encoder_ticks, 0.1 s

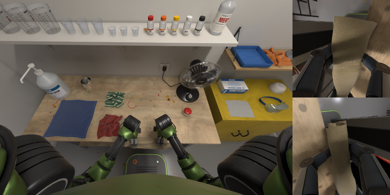R joints -29 -18 118 -3 -94 -149, 244 -91 946, -56 3 -83, -83 3 56, 9, tips 0 -20 144, 12 6 146, -12 6 146. L joints -33 -18 119 -3 -95 -149, 234 78 953, -56 1 -83, 83 -2 -56, 26, tips 0 41 145, 12 -2 146, -12 -1 146. Torso joints 779. Base. Head 0 58. Camera 101 0 1770, 53 0 -85, 0 -100 0
1719,1840,3386,2014,977,352,9,0,-20,144,12,6,146,-12,6,146,1671,1841,3399,2015,962,356,26,0,41,145,12,-2,146,-12,-1,146,779,0,0,2048,2049,2708

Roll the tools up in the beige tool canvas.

1736,1859,3374,2014,971,336,0,0,-13,142,12,0,143,-12,-1,143,1687,1859,3388,2016,959,338,11,0,31,144,12,4,143,-12,4,143,779,0,0,2048,2048,2708
